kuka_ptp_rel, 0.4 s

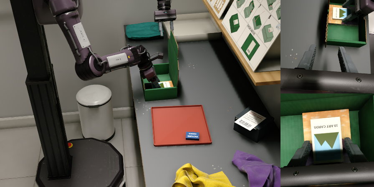R joints 17 26 -61 89 -8 -61 70, 466 -64 835, 46 1 -89, 3 -100 0, 68. L joints 58 45 -69 75 -65 16 24, 540 154 1001, 1 -63 -78, -100 -1 0, 44. Torso joints 891. Base. Camera 277 -1600 1870, 5 82 -57, 100 -9 -4

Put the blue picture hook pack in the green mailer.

R: PTP_REL {A1 -0.86, A2 0.61, A3 2.43, A4 3.39, A5 -2.10, A6 -2.49, A7 0.07}
L: PTP_REL {A1 -0.03, A2 0.04, A3 0.02, A4 0.09, A5 0.02, A6 -0.02, A7 0.03}
